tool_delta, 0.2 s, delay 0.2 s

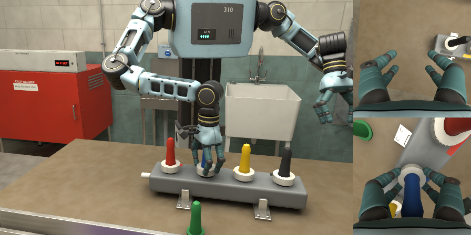R 91 388 706, 0 100 0, -37 0 93, 41, tips 19 -28 131, 19 28 131, -19 28 131, -19 -29 131. L 471 242 721, 4 90 -42, -100 6 4, 60, tips 19 38 131, 19 -38 131, -19 -38 131, -19 38 131. Base. Camera 493, 0 32 95, 100 0 0

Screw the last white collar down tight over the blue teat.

R500500500500500615485t500509498i500486496m500485496r500515496 L500500500500500500499t500500500i500500500m500499500r500501500 B500500500
